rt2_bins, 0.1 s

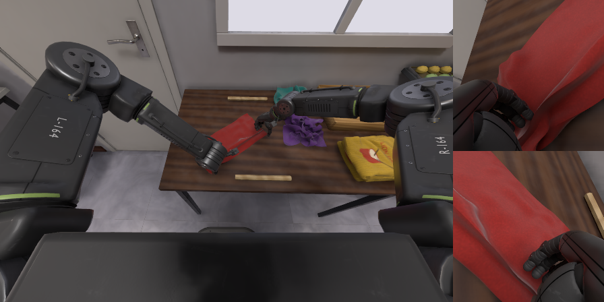R 573 -170 785, -15 -13 -98, 73 65 -20, 50, tips 13 8 104, 18 71 105, 3 71 105, -11 71 102, -23 73 92. L 390 60 785, -15 -12 -98, -82 -54 20, 50, tips 13 -8 104, 18 -70 105, 3 -71 105, -11 -71 102, -23 -73 92. Base. Head 0 58. Camera 123 -1 1334, 53 0 -85, 0 -100 0

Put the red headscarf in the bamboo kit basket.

0 128 128 128 128 128 128 95 128 128 128 128 128 128 128 128 128 128 128 128 128 128 128 128 128 128 128 128 128 96 128 128 128 128 128 128 128 128 128 128 128 128 128 128 128 128 128 128 128 128
